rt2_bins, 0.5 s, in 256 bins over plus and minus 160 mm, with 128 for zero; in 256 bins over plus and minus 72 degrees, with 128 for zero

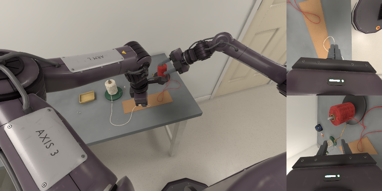R 670 2 952, 39 71 -59, -46 -41 -79, 45. L 504 146 908, 6 -8 -99, -97 22 -8, 2. Base. Camera 123 195 1425, 64 -8 -76, -21 -97 -7

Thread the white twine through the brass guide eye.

0 128 128 128 128 128 128 150 156 120 133 131 118 69 243 128 128 128
